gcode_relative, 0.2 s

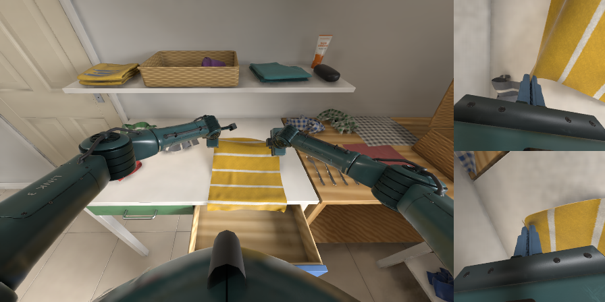R 683 -211 903, 64 -1 -77, -77 -1 -64, 2. L 708 59 929, 64 1 -77, -76 -2 -64, 2. Base. Head 0 43. Camera 112 0 1403, 73 0 -68, 0 -100 0

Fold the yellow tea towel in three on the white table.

T1 G91 G1 X0.0 Y0.0 Z0.0 A0.0 B0.0 C0.0 S4.1
T2 G91 G1 X0.0 Y0.0 Z0.0 A0.0 B0.0 C0.0 S0.5
